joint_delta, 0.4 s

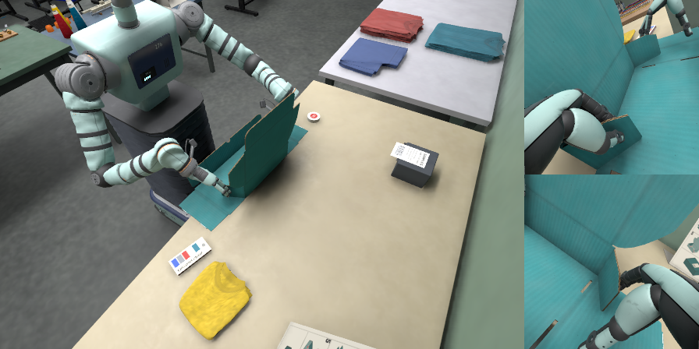R joints 20 28 -13 119 50 -93 68, 489 -185 828, 7 28 -96, 100 -7 5, 81, tips 13 -10 103, 18 89 104, 3 90 105. L joints 52 30 -32 77 95 -77 8, 558 65 828, -20 -23 -95, -63 78 -5, 0, tips 12 -34 103, 18 -43 105, 3 -44 103. Torso joints 217. Base. Camera 935 -531 1579, -36 49 -79, 84 55 -4

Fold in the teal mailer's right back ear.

R585389404457428348624500t499500500i500500500m500501501 L504490496474507496490500t505472485i497521488m501507497 B500500500
